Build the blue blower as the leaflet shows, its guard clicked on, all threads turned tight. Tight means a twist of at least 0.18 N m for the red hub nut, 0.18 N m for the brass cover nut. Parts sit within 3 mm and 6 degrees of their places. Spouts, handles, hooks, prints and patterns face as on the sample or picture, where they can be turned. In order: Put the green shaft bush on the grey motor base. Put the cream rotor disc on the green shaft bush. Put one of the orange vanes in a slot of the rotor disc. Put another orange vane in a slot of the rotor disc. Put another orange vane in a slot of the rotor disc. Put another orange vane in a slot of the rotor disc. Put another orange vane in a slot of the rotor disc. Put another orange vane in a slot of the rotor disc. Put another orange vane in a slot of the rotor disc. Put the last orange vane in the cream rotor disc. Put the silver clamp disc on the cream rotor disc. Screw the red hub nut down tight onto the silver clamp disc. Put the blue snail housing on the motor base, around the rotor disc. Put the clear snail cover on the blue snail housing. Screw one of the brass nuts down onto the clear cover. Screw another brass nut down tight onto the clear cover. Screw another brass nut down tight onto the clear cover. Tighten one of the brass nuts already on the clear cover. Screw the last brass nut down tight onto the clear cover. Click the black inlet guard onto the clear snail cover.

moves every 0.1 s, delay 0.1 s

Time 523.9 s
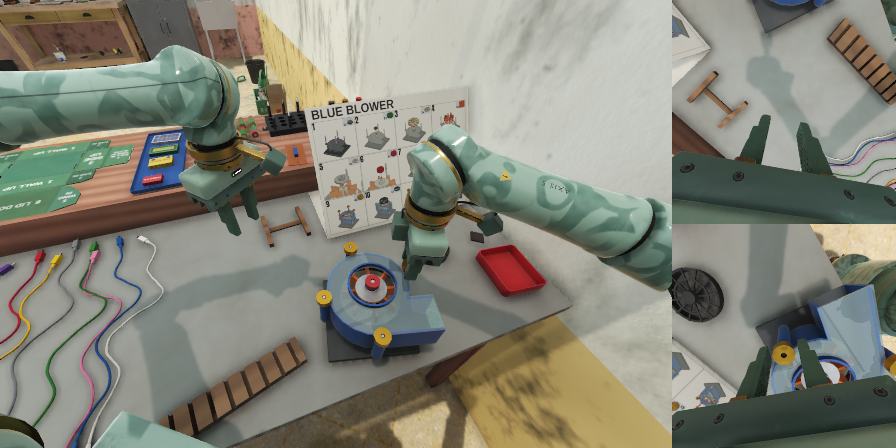C546 R533603319500600499501499400033e595556282 L460585330500600501451501413033e393531304 E515546

R500500500500447500500
R500499500500446500500
R500499499500446500500
R500499499500447501500
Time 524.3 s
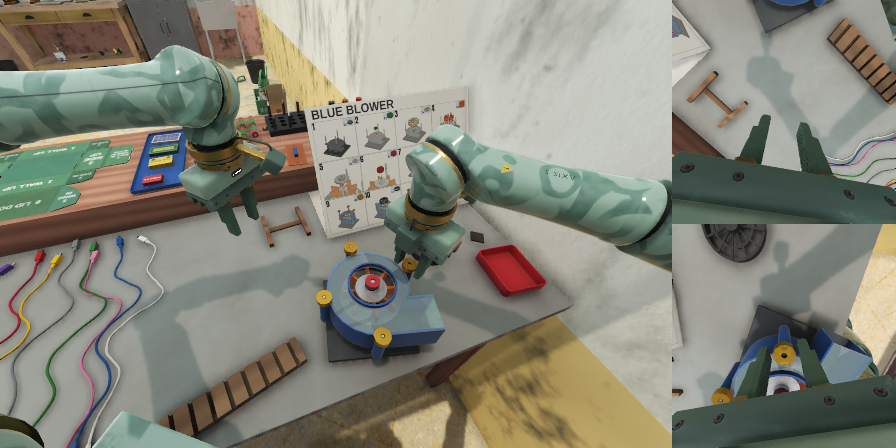C546 R533603319501600499574499432033e596549283 L460585330500600501451501413033e393531304 E515546

R500499499500447501500
R500499500500446500500
R500500500500446500500
R499500500500446500500e498492501
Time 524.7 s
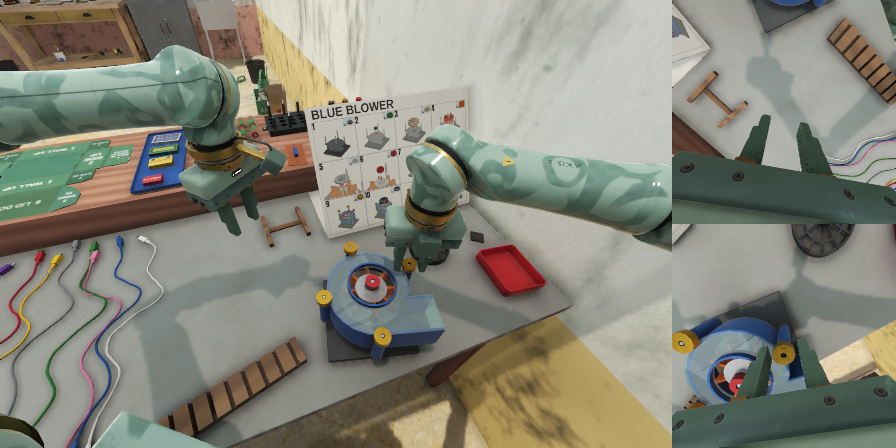C546 R533603319500600499600500507033e596543283 L460585330500600501451501413033e393531304 E515546

R500499499500446500500
R500499499500446500500
R500499500500447500500
R500500500500447500500
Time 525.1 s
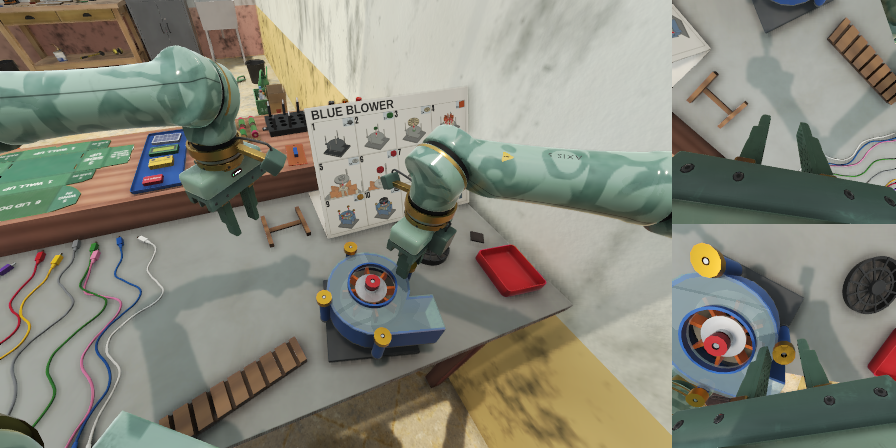C546 R533603319500600499563500578033e595539283 L460585330500600501451501413033e393531304 E515546

R500499499500446501500
R500499499500445501500
R500500499500446500500
R500499500500447500500
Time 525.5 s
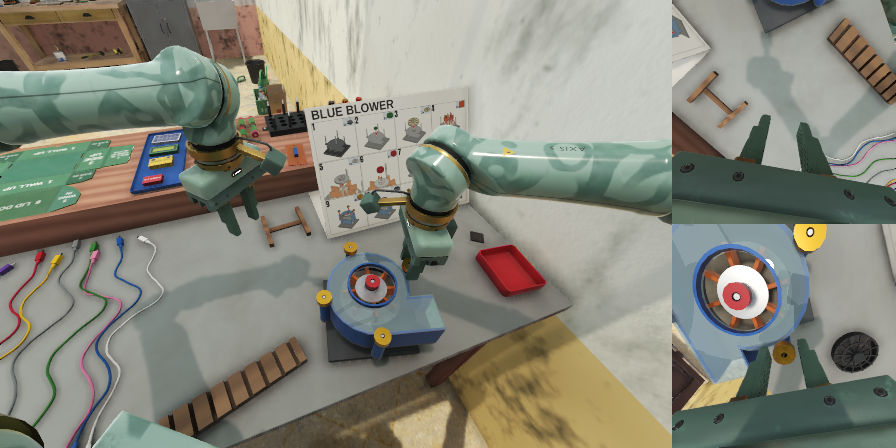C546 R533603319500600499486501599033e595534283 L460585330500600501451501413033e393531304 E515546

R500499500500446500500
R500500500500446500500
R500499499500448500500
R500499499500455500500
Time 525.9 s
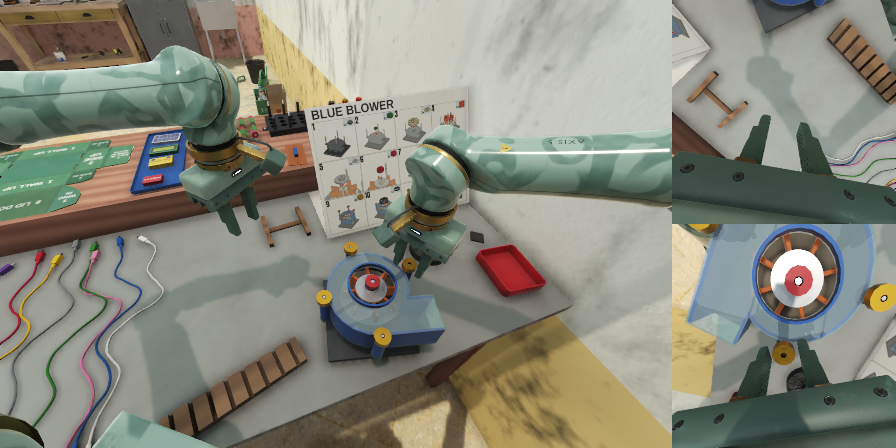C546 R533604319500600499418501558033e594530283 L460585330500600501451501413033e393531304 E515546

R500499500500463500500
R500500499500478500500
R500500499500491500467
hold
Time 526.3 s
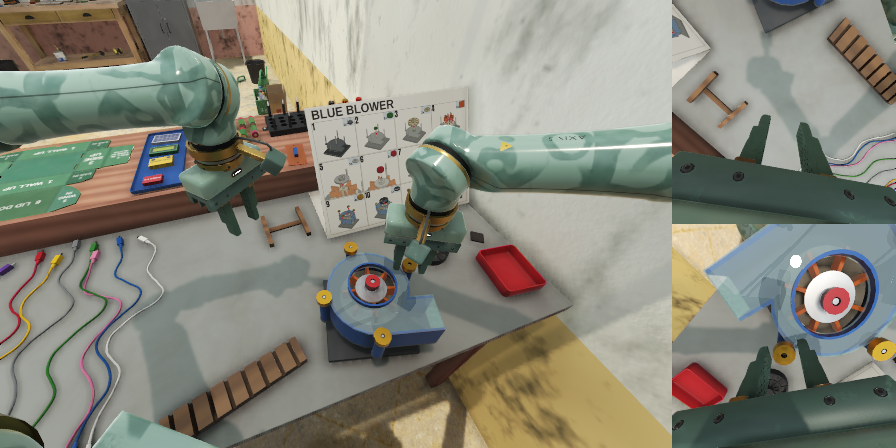C546 R533604319500600499401500516028e593528283 L460585330500600501451501413033e393531304 E515546

R500499500500503500500
R500499500500515500500
R500499500500529500500
R500500500500541500500e503508500
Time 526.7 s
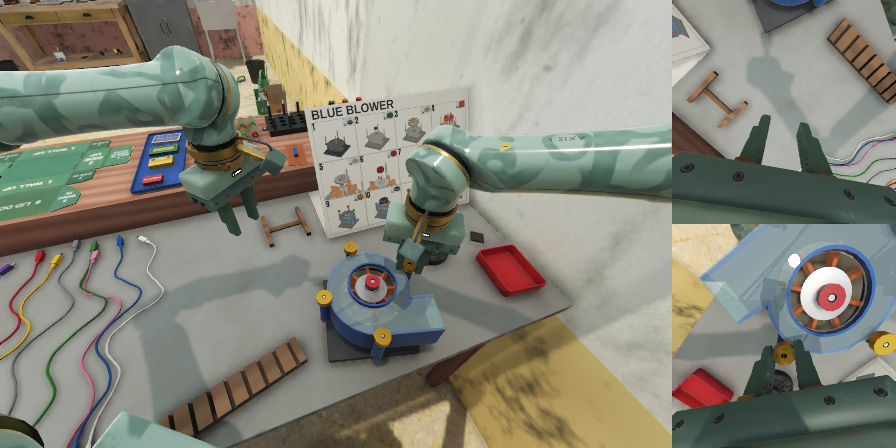C546 R533604319500600499405500530023e593528283 L460585330500600501451501413033e393531304 E515546

R500500500500550500500
R500500500500554500500
R500500500500554500500
R500500500500555500500
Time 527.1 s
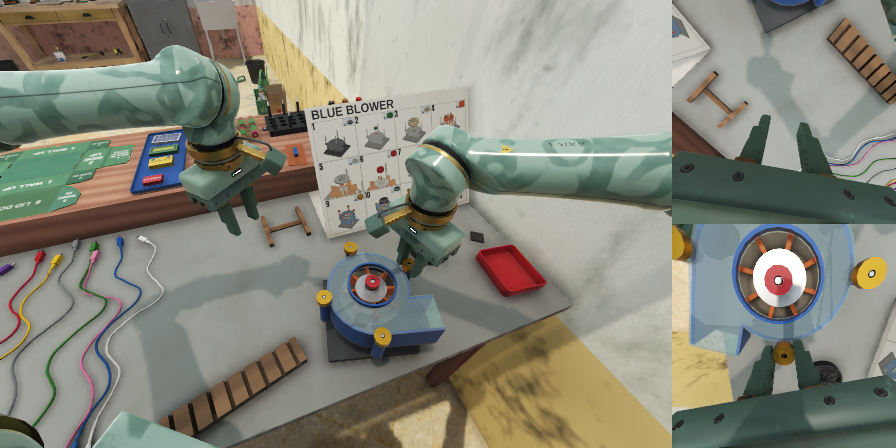C546 R533603319500600499451501587023e594532283 L460585330500600501451501413033e393531304 E515546

R500500500500554500500
R500500499500554500500
R500500499500555500500e502512500
R500500499500555500500
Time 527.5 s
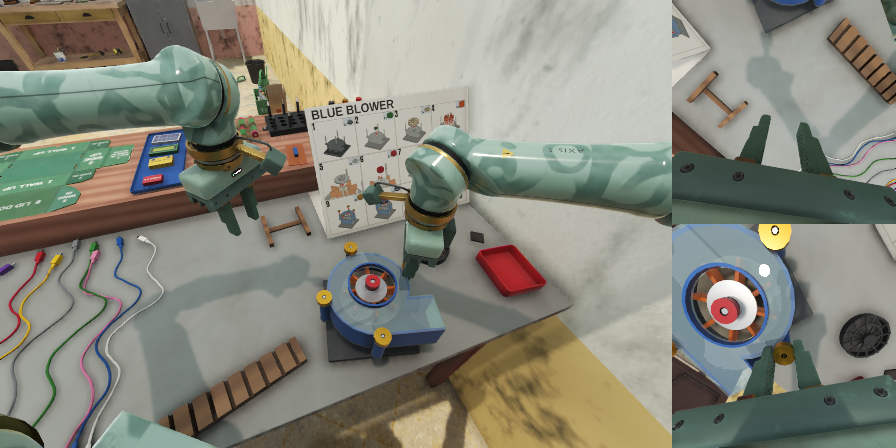C546 R533603319500600500531500595023e595535283 L460585330500600501451501413033e393531304 E515546

R500500499500554500500
R500500499500554500500
R500500499500554500500
R500500499500555500500
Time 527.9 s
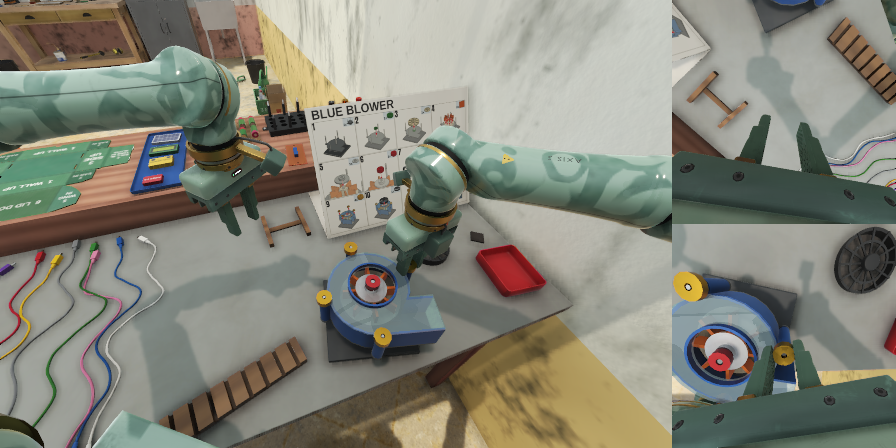C546 R533604319500600500591500542023e596540283 L460585330500600501451501413033e393531304 E515546

R500500499500555500500
R500500499500554500500
R500500499500554500500e500516499
R500500499500555500500
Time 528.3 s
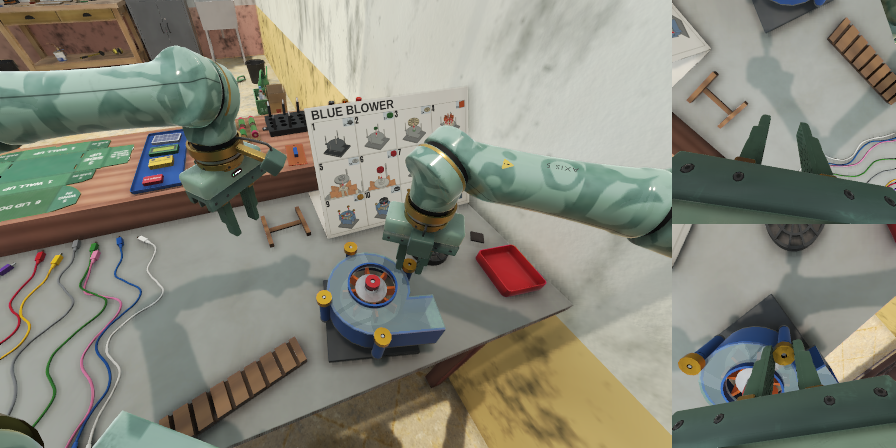C546 R533604319500600499592499462023e596545283 L460585330500600501451501413033e393531304 E515546

R499500499500555500500
R499500499500554500500
R499500499500553500500
R499500499500554500500
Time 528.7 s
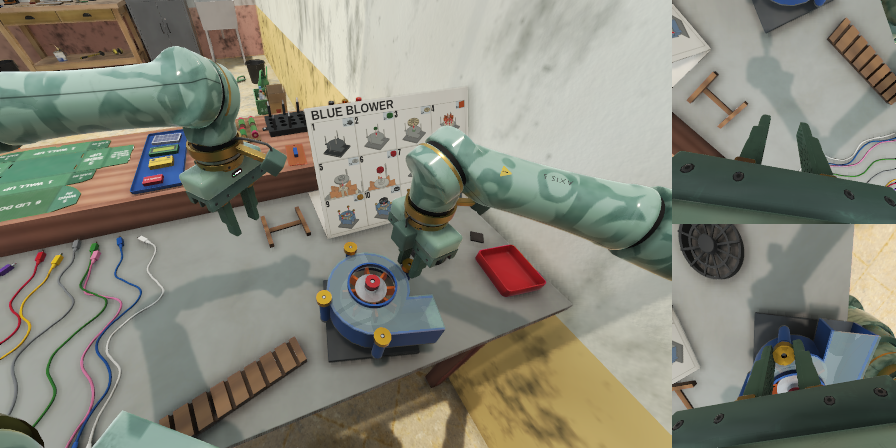C546 R533604319500600499534499406023e595551283 L460585330500600501451501413033e393531304 E515546

R499500499500555500500
R499500499500555500500
R499500500501553500500
R499500500501546500500
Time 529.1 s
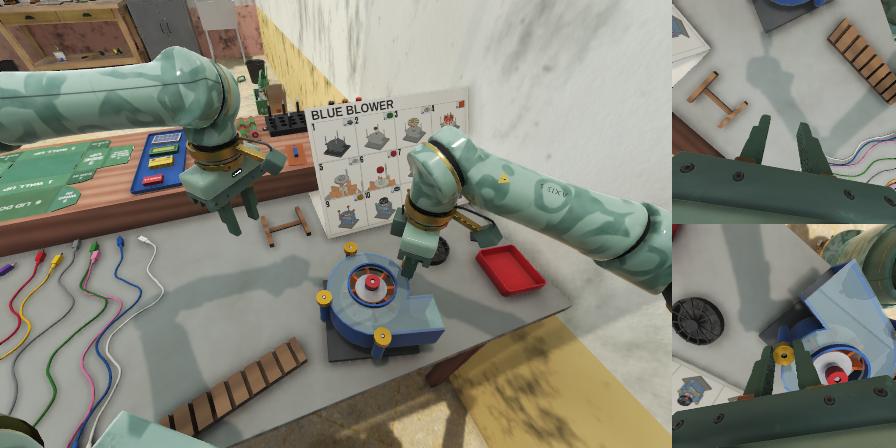C546 R533604319500600499454499411023e595557282 L460585330500600501451501413033e393531304 E515546

R499500500500537500500e496514499
R499500500500521500500
hold
hold
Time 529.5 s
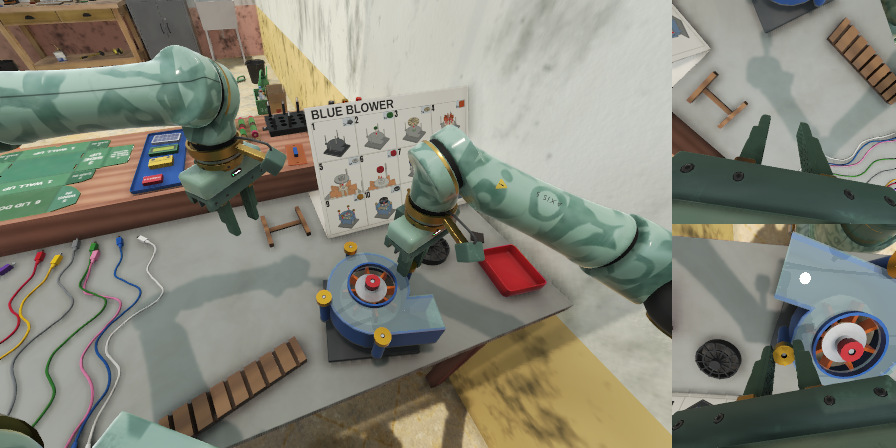C546 R533603319500600499420499440023e593562281 L460585330500600501451501413033e393531304 E515546

hold
R499500500501498500511
R500500500501495500500
R500500500500483500500
R500499499500469500500
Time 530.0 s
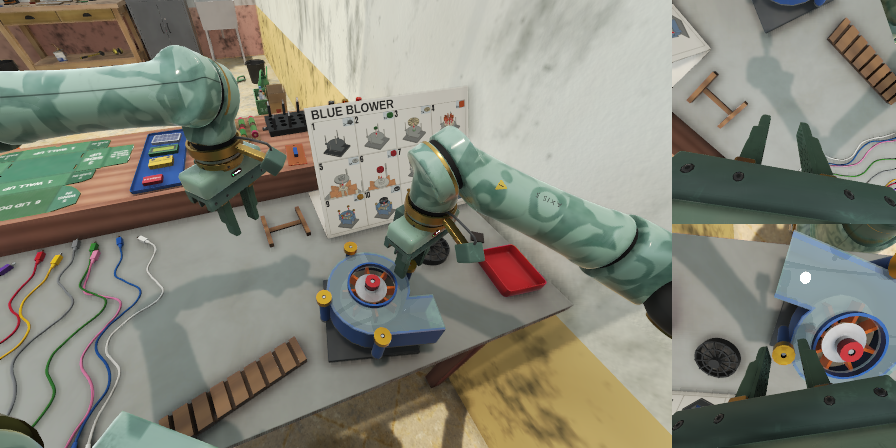C546 R533603319500600500422500438034e593562281 L460585330500600501451501413033e393531304 E515546

R500499499500458500500
R500499499500450500500
R500499500500447500500
R500499500500447500500
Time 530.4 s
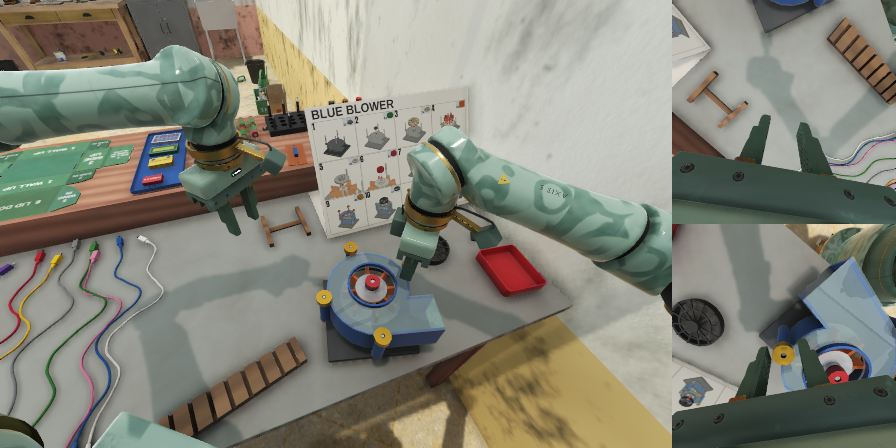C546 R533603319500600499471499404034e595557282 L460585330500600501451501413033e393531304 E515546

R500499500500446500500
R500499500500446500500
R500499499500447500500
R500499499500447500500
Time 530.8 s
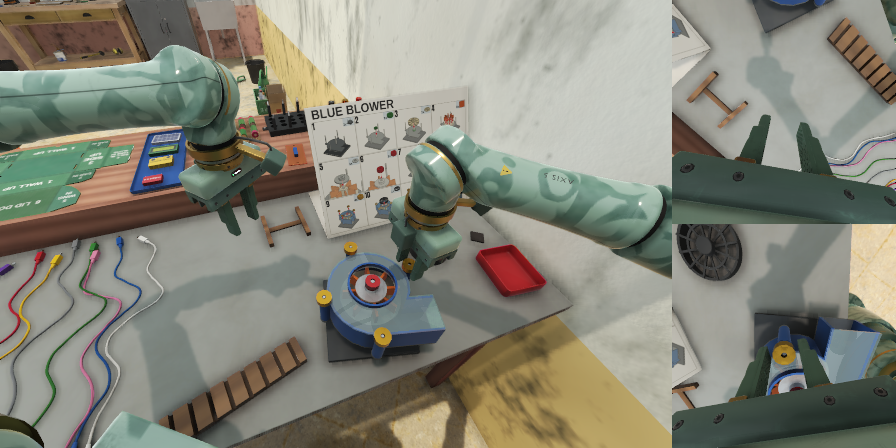C546 R533603319500600499550499413034e596550283 L460585330500600501451501413033e393531304 E515546

R500499499500446500500
R500500500500446500500e500491500
R500500500500447501500
R500499499500446501500
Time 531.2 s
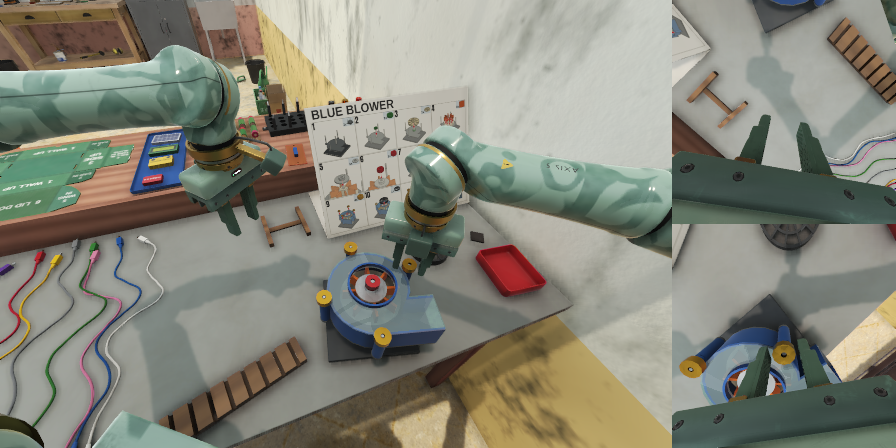C546 R533604319501600499597499477034e596545283 L460585330500600501451501413033e393531304 E515546

R500499499500446500500
R500499500500447500500
R500499500500446500500
R500499500500446500500
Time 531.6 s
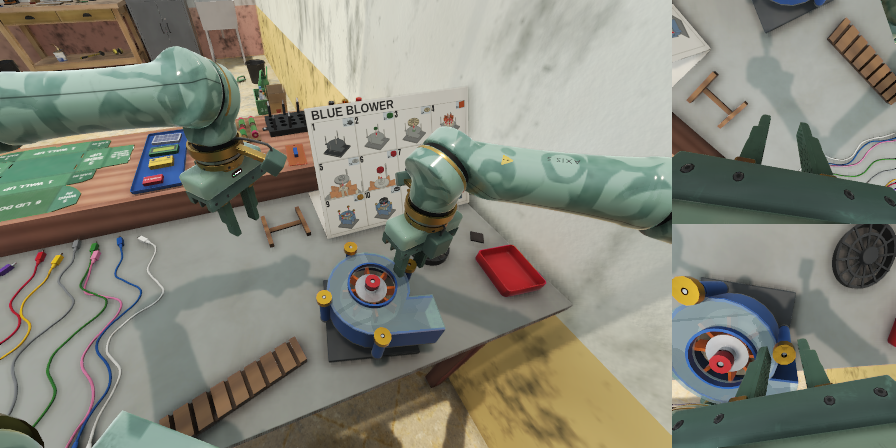C546 R533604319500600499583500555034e596540283 L460585330500600501451501413033e393531304 E515546

R500500499500446500500
R500500499500446500500
R500499500500446500500
R500499500500446500500
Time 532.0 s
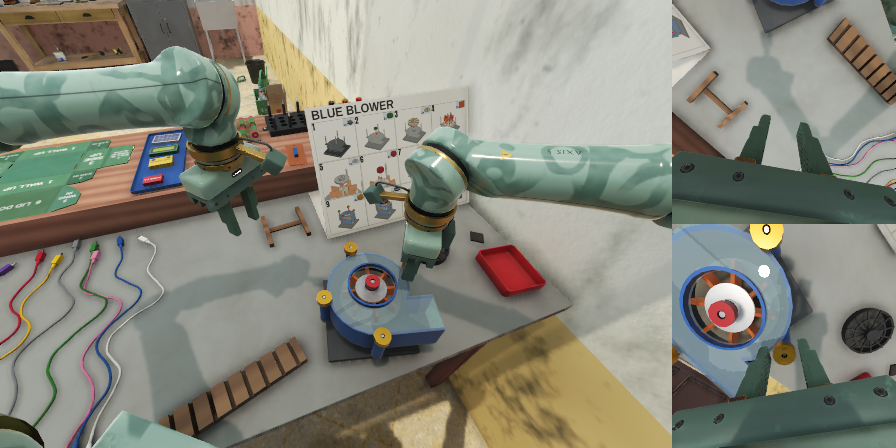C546 R533604319500600499517501599034e595535283 L460585330500600501451501413033e393531304 E515546

R500499499500446500500
R500500499500447500500
R500499500500447500500
R500499499500448500500e499497500
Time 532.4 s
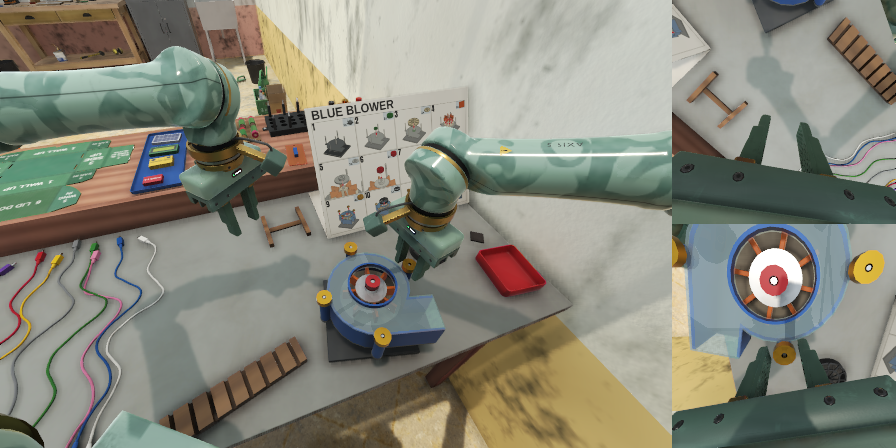C546 R533604319500600500439501579034e594531283 L460585330500600501451501413033e393531304 E515546

R499499499500453500500
R500500500500464500500
R500499500500478500500
R500499499499491500466
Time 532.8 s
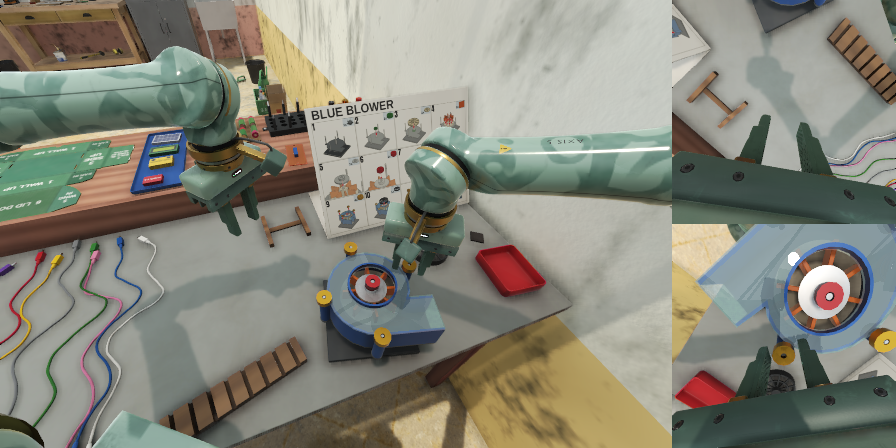C546 R533604319500600500403500523034e593529283 L460585330500600501451501413033e393531304 E515546

R500500499
R500500500500504500500
R500500500500516500500
R500500500500529500500
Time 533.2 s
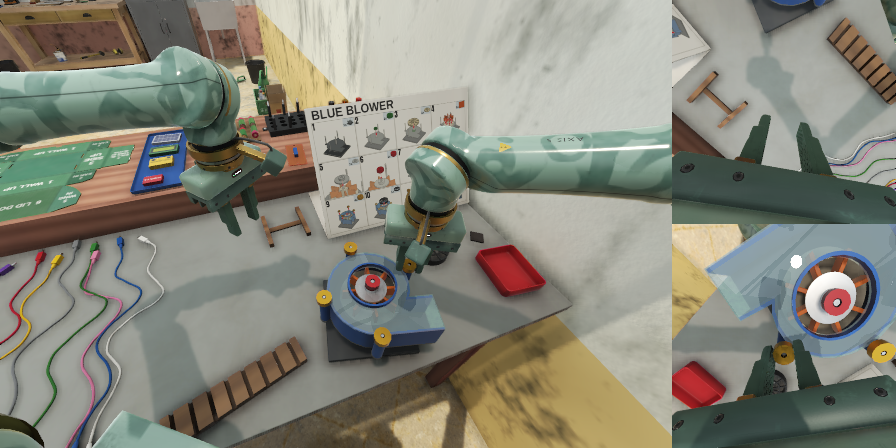C546 R533604319500600499401500517023e593529283 L460585330500600501451501413033e393531304 E515546

R500500500500541500500
R500500500500550500500
R500500500500553500500
R500500500500554500500
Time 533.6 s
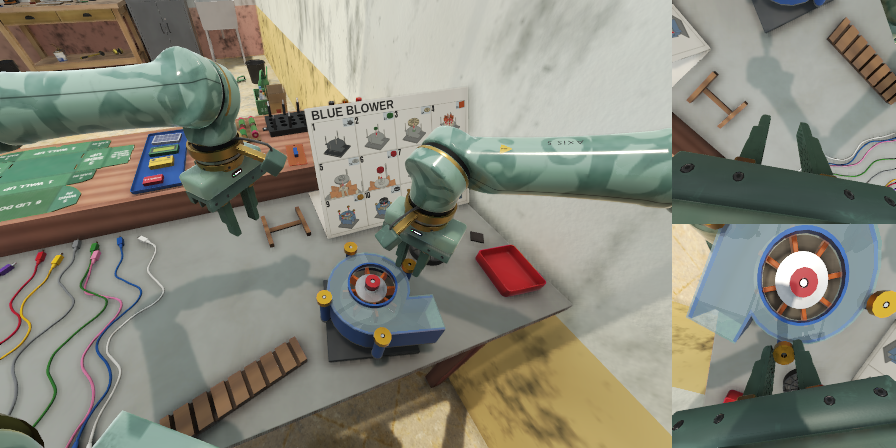C546 R533604319500600499427501568023e594531283 L460585330500600501451501413033e393531304 E515546

R500500500500555500500
R500500499500554500500
R500500499500555500500
R500500499500554500500
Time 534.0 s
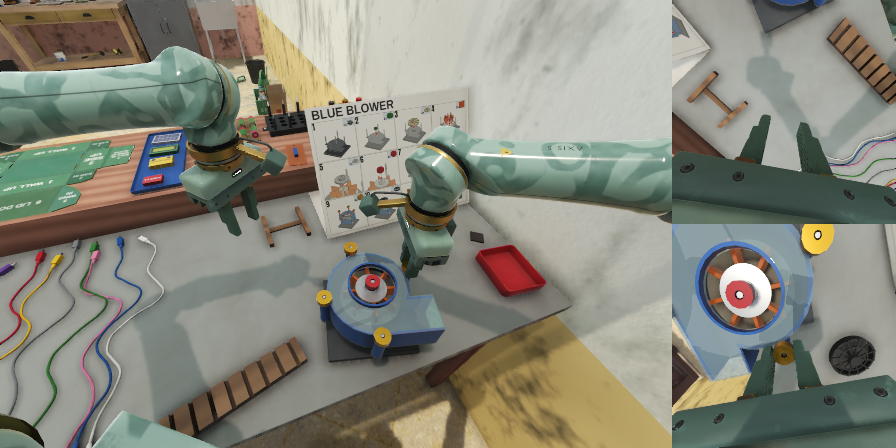C546 R533604319500600499501501600023e595534283 L460585330500600501451501413033e393531304 E515546

R500500499500554500500
R500500499500555500500e502514500
R500500499500554500500
R500500499500555500500
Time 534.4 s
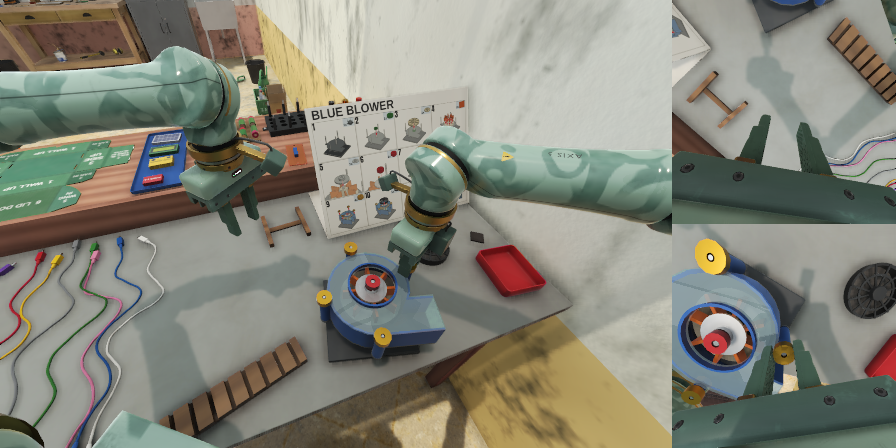C546 R533604319500600499574500567023e596539283 L460585330500600501451501413033e393531304 E515546

R500501499500554500500
R500501499500554500500
R500501499500554500500
R500501499500554500500
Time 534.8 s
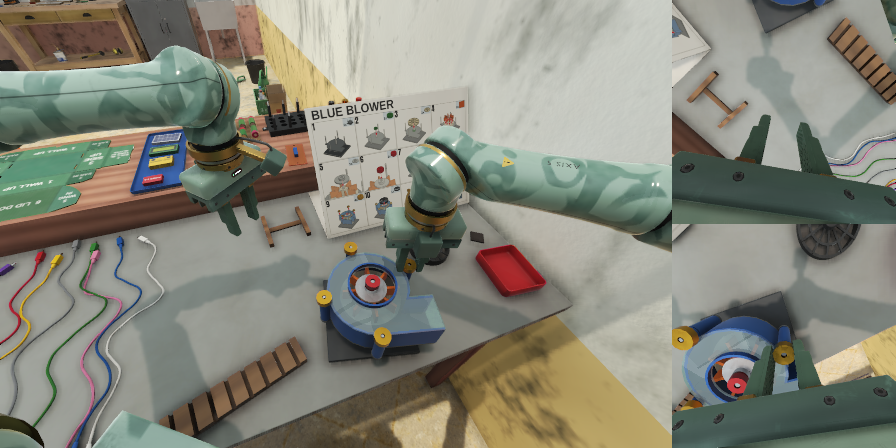C546 R533604319500600500600500491023e596544283 L460585330500600501451501413033e393531304 E515546

R500500499500555500500
R499500499500554500500
R499500499500555500500
R499501499500555500500e498518499
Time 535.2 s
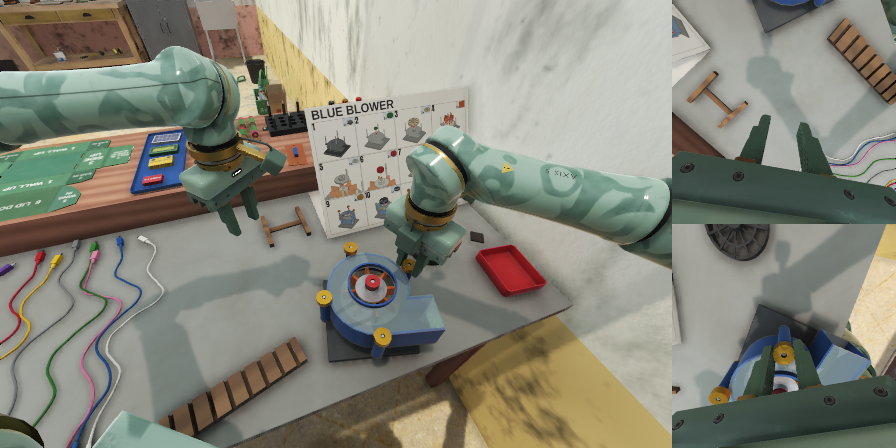C546 R533604319500600499561499421023e596549283 L460585330500600501451501413033e393531304 E515546

R499501499500554500500
R499501499500554500500
R499501499500554500500
R499500499500552500500
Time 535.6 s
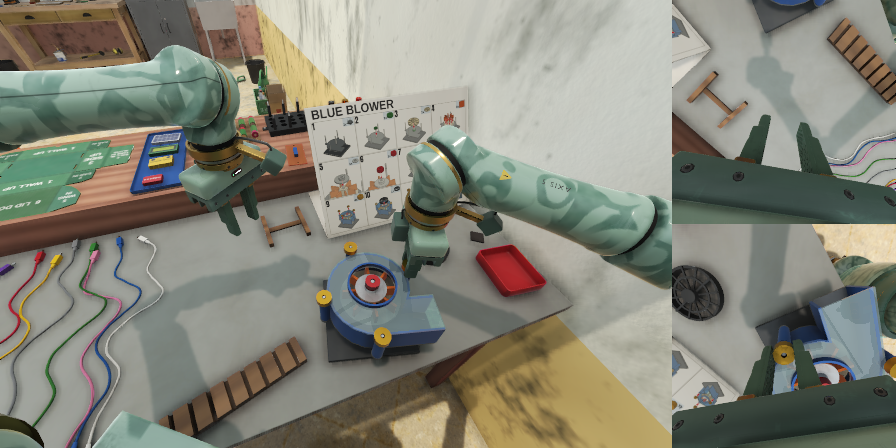C546 R533603319500600499482499402023e595556282 L460585330500600501451501413033e393531304 E515546

R499500499500545500500
R499500499500537500500
R499500500500521500500
R499500500500507500500
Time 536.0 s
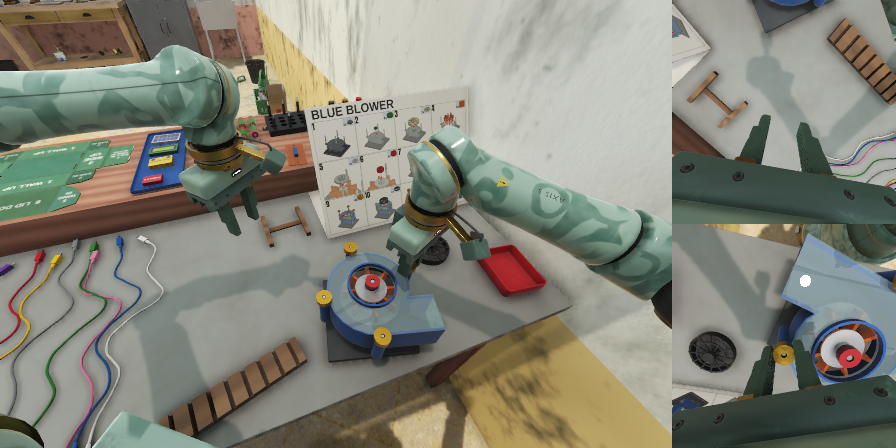C546 R533603319500600499424499435023e594561281 L460585330500600501451501413033e393531303 E515546

hold
hold
R499500500500498500511
R499500500500494500500
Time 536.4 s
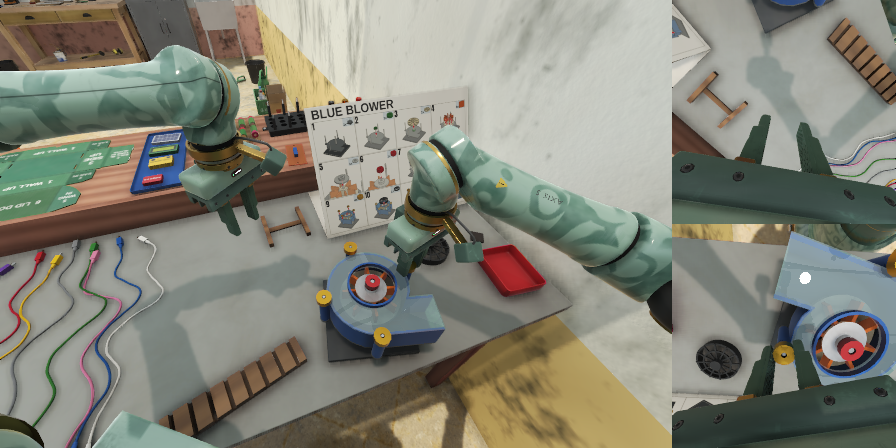C546 R533603319500600499420499441023e593561282 L460585330500600501451501413033e393531304 E515546

R500500499500482500500
R500500499501470500500
R500500499500458500500
R500499500500450500500
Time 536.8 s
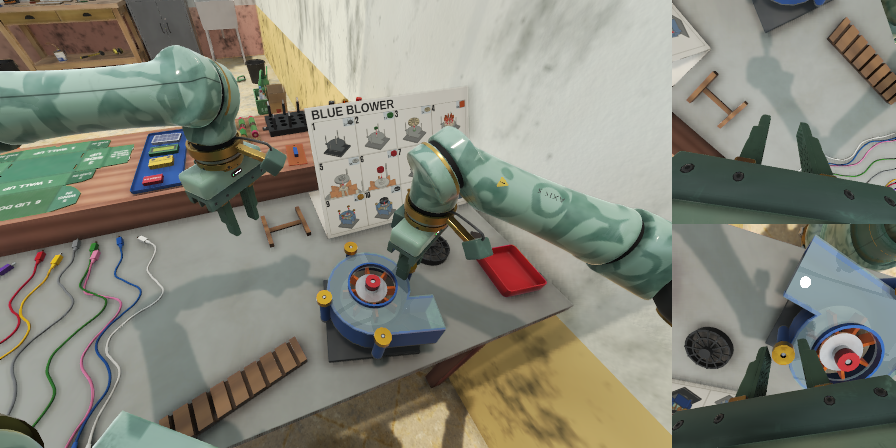C546 R533604319500600500438500422034e594559282 L460585330500600501451501413033e393531304 E515546

R500499500500447500500
R500499500500446500500
R500499499500447500500e502489501
R500499499500446500500
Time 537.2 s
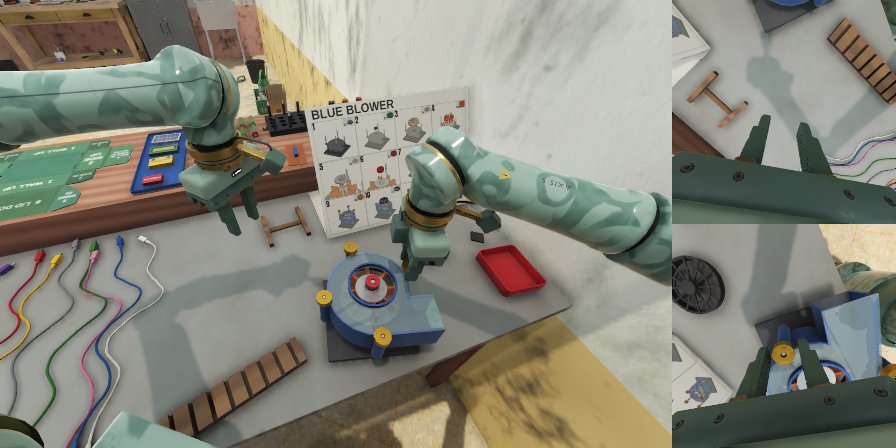C546 R533604319500600499511499401034e595553282 L460585330500600501451501413033e393531304 E515546

R500500499500446500500
R500499500500446500500
R500499500500447500500
R500499500500447500500
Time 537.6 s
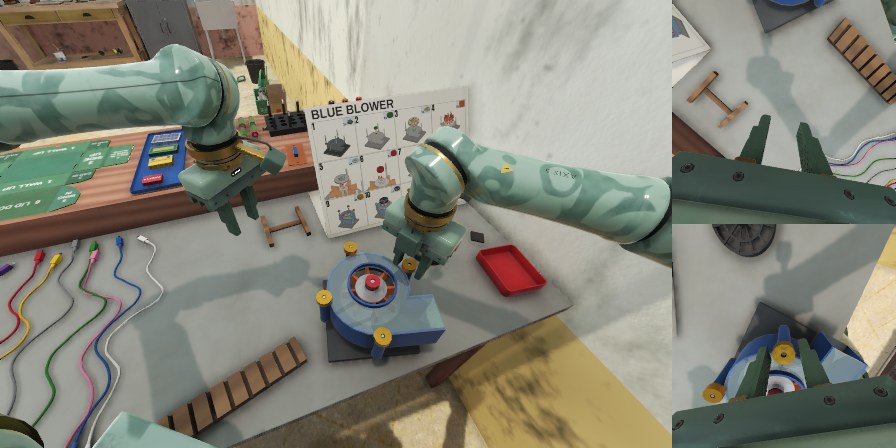C546 R533604319500600500580499441034e596547283 L460585330500600501451501413033e393531304 E515546

R500499499500446500500
R500499499500446500500
R500500500500447500500
R500500500500446500500
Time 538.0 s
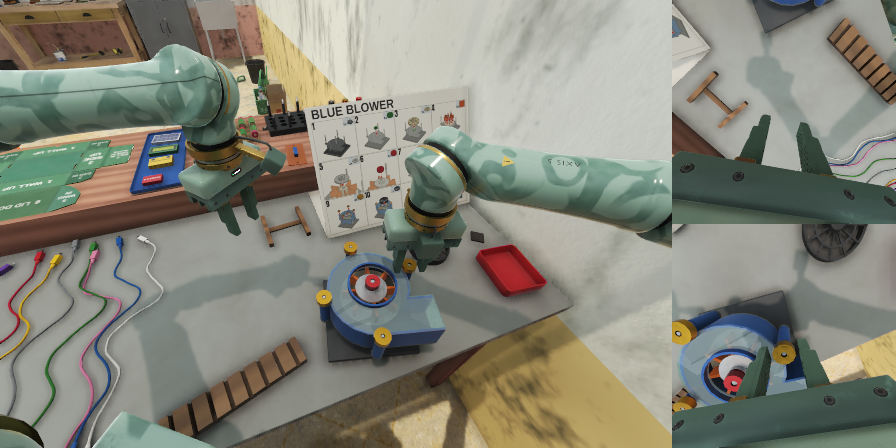C546 R533603319500600500598500517034e596541283 L460585330500600501451501413033e393531304 E515546

R500499500500446500500
R500499499500446500500
R500499499499446500500
R500499499499446500500e498493500
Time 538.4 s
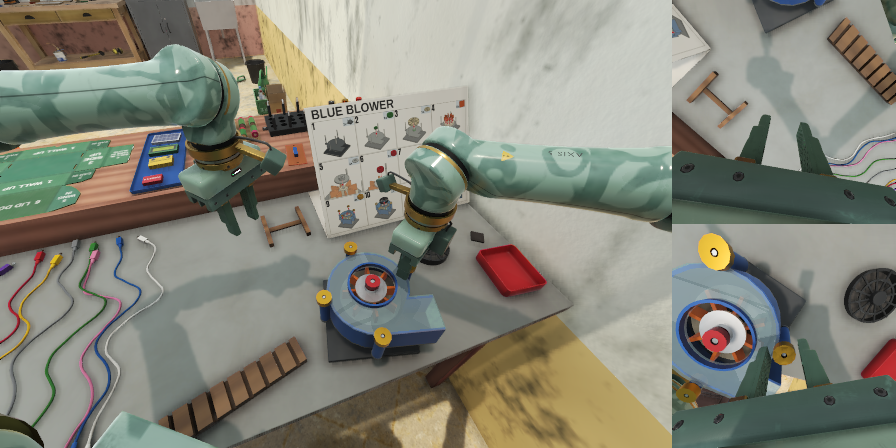C546 R533604319500600500554500584034e595536283 L460585330500600501451501413033e393531304 E515546

R500500500500446500500
R500500500500446500500
R500499500500446500500
R500499499500446501500
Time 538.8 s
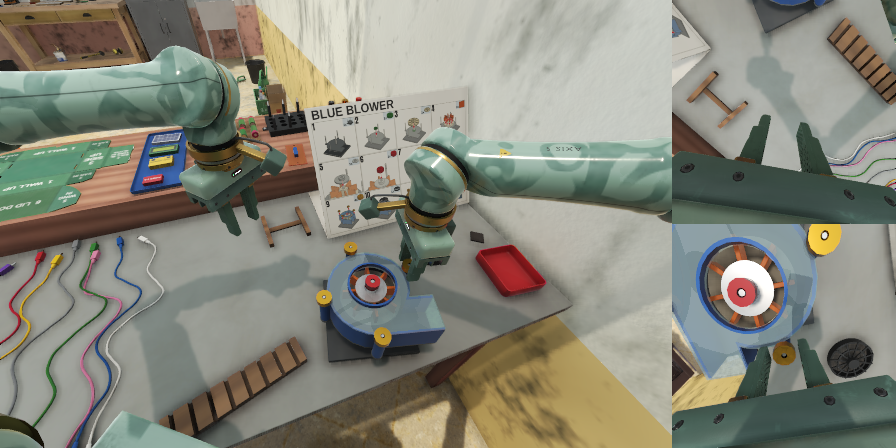C546 R533604319501600499476501597034e594533283 L460585330500600501451501413033e393531304 E515546

R500499499500446500500
R500500499500447500500
R500499500500454500500
R500499500500464500500
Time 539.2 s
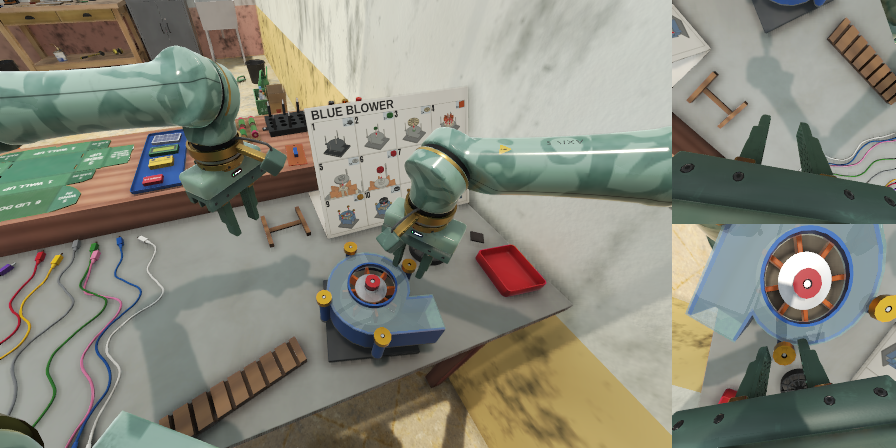C546 R533604319500600499413500549034e593529283 L460585330500600501451501413033e393531304 E515546

R500500499500478500500
R500500499500490500466
R500499500500498500500
R500499500500504500500
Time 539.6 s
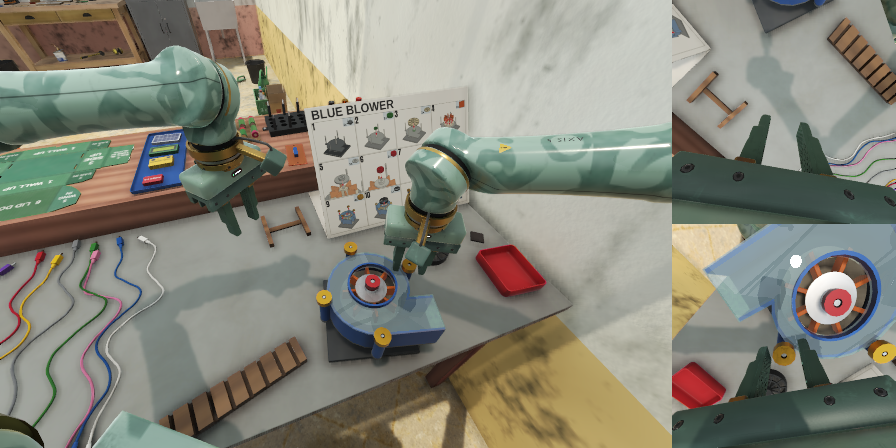C546 R533604319500600499401500515034e593528283 L460585330500600501451501413033e393531304 E515546

R500499500500516500500
R500499500500529500500
R500499500500541500500
R500499500500550500500
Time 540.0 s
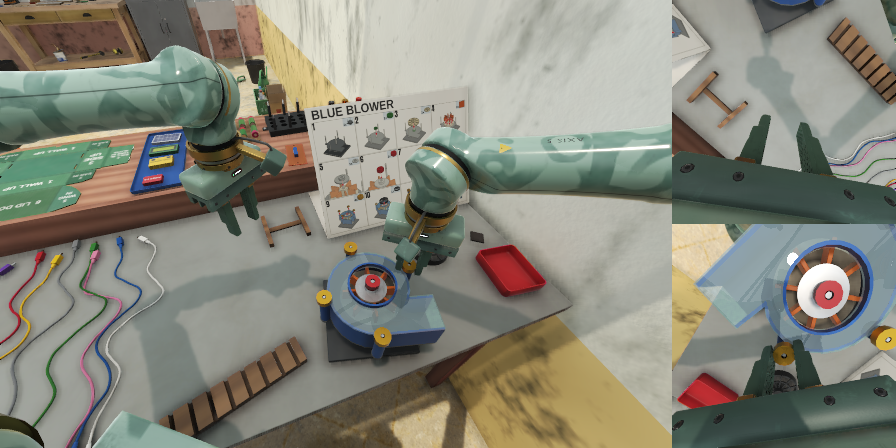C546 R533604319500600499407500537023e593529283 L460585330500600501451501413033e393531304 E515546

R500499500500554500500e503510500
R500499500500554500500
R500499500500554500500
R500499499500554500500
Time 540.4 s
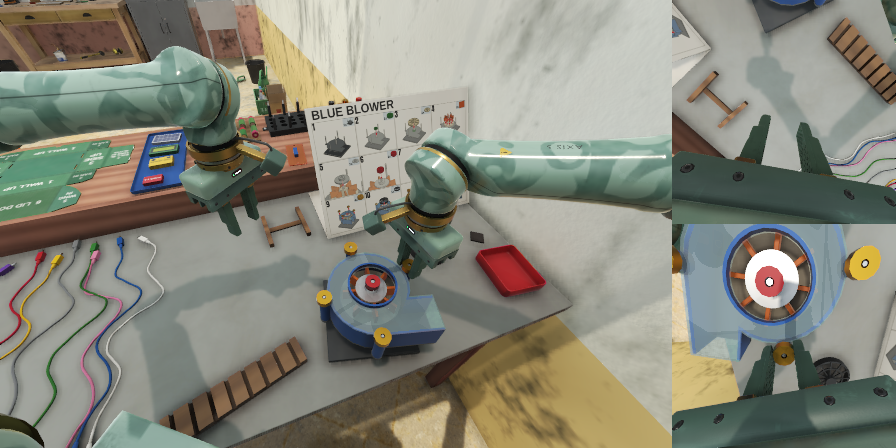C546 R533604319500600500461501592023e594533283 L460585330500600501451501413033e393531304 E515546

R500499499500554500500
R500499499500554500500
R500499499500554500500
R500499499500555500500
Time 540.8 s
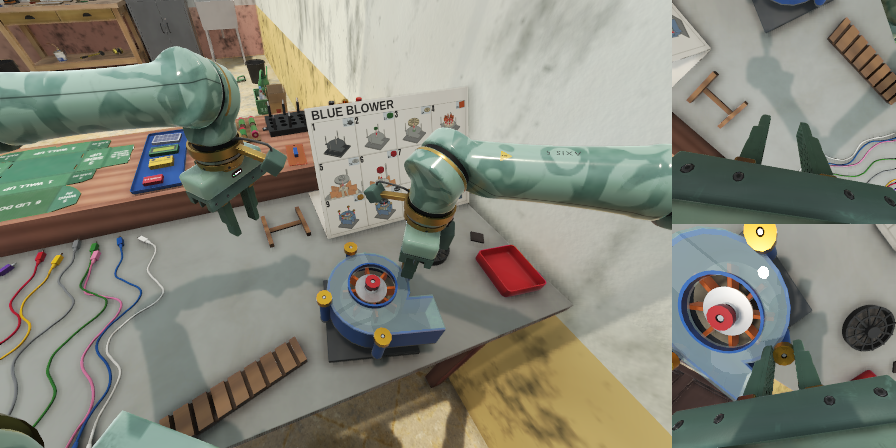C546 R533604319500600500540500592023e595536283 L460585330500600501451501413033e393531304 E515546

R500499499500554500500
R500499499500555500500
R500500499500555500500
R500500499500554500500e502515499
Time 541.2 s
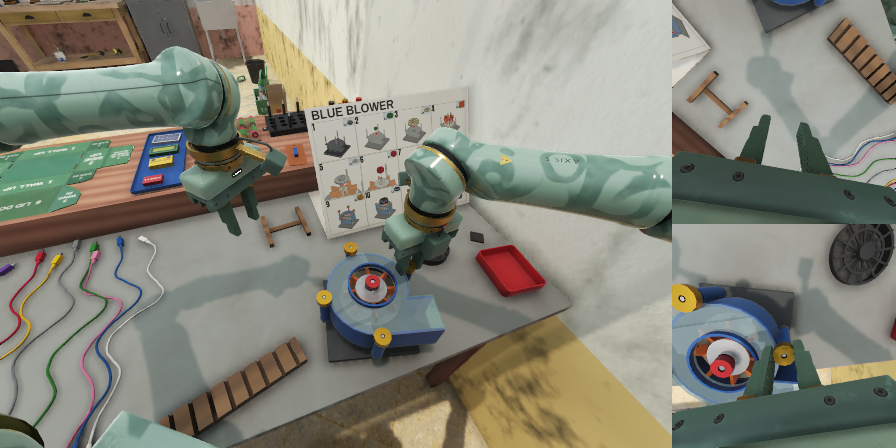C546 R533604319500600499595500531023e595540283 L460585330500600501451501413033e393531304 E515546

R500500499500554500500
R500500499500554500500
R500499499500554500500
R499499499500555500500
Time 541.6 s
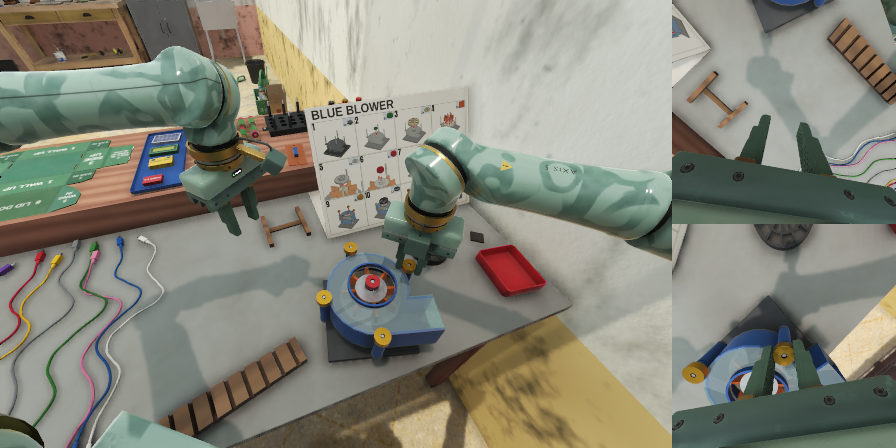C546 R533604319500600499588499452023e596546283 L460585330500600501451501413033e393531304 E515546

R499499499500555500500
R499499499500555500500
R499500499500554500500
R499500499500554500500
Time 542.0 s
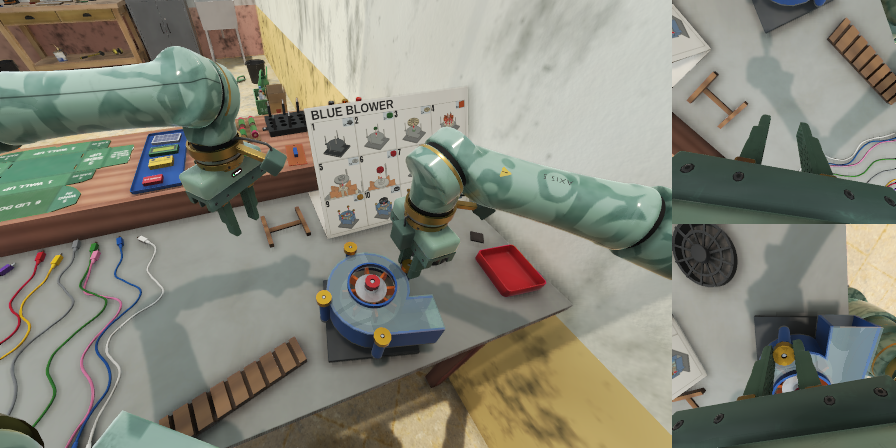C546 R533604319500600499524499403023e596552282 L460585330500600501451501413033e393531304 E515546

R499500499500554500500e497518498
R499499499500553500500
R499499500500546500500
R499499500500537500500
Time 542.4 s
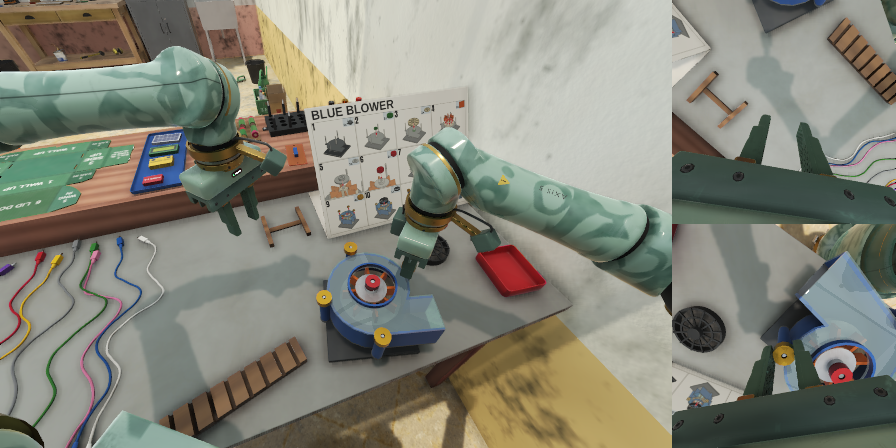C546 R533604319500600499446499416023e595559282 L460585330500600501451501413033e393531304 E515546

R499499500500521500500
hold
hold
R499499500500498500511
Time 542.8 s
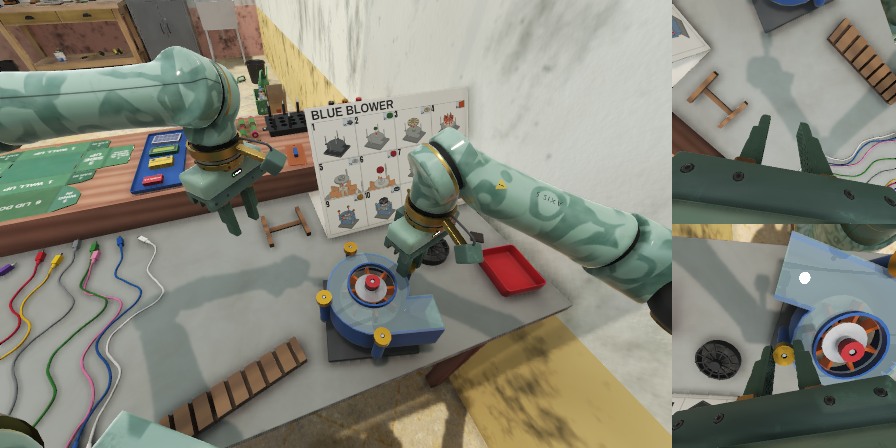C546 R533604319500600499420499440023e594562281 L460585330500600501451501413033e393531304 E515546

R499499500500495500500
R500500500500483500500
R500500499501469500500
R500500499500457500500
